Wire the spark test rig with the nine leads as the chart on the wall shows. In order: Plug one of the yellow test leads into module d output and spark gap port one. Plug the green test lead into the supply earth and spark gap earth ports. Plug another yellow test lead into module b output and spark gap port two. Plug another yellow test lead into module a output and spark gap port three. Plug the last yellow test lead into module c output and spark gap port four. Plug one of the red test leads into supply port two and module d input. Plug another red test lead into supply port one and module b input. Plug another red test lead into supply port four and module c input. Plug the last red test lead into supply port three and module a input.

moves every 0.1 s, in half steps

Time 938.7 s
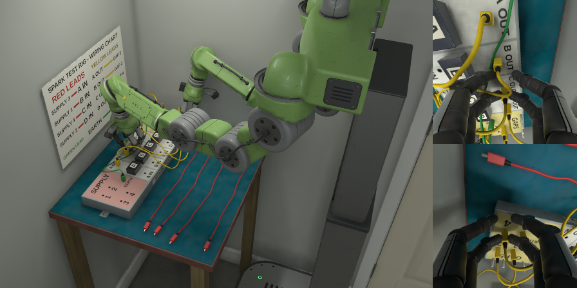C540 R475759596476597501492500400019t518482646i518517646m482511644r482488644e555714556 L429759555505598517415495552019t518517647i518482647m482489643r482512644e485696495

hold
L500506498
R500502498
hold
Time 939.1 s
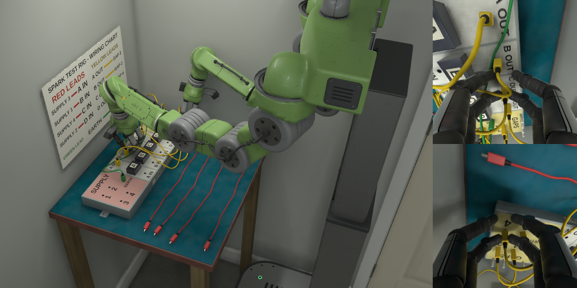C540 R475759597476597501492499400019t518482646i518517646m482511644r482488644e555714556 L428759555506598518415495552019t518517647i518482647m482489643r482512644e485696495

hold
hold
R500498498t500497500i500503500m500511503r500490503 L502500499498500501500t500504500i500497500m500488505r500511503
R499496498500500498500m500513503r500488503 L502496499m500486505r500513503
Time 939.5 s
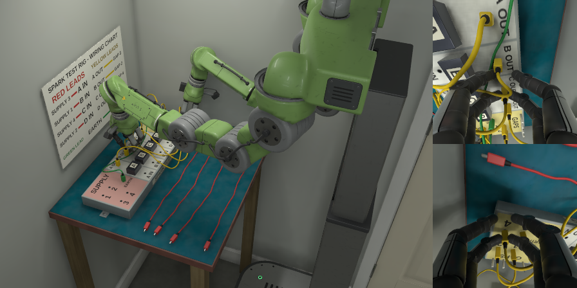C540 R476759596476597502492500400020t518482646i518518646m482512644r482488644e555714556 L429759555505598518415495552020t518518647i518482647m482489643r482512645e485696495

R498494500501500496500m500514503r500486503 L502494499496500499500t500503500m500484505r500514503
R498490500499500494500m500507501r500493501 L502490500496500501500m500493501r500506501
R497486497498500489500m500500501r500500501 L504486501494498501500m500500499r500499500
R497482497499500485500m500497500r500503500 L506484501489498502500m500504499
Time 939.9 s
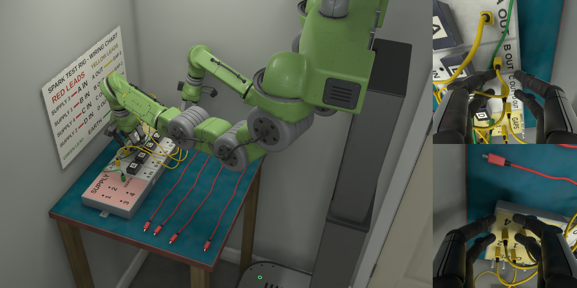C540 R475758596481598501492500400024t518479646i518520646m482524647r482476647e552712557 L429758555505599514415497552026t518521647i518479647m482476647r482524647e485694496

R494482499500500484500 L505482503489498502500
R494486499500500484500 L503484503490500500500
R498490500 L502490500
hold
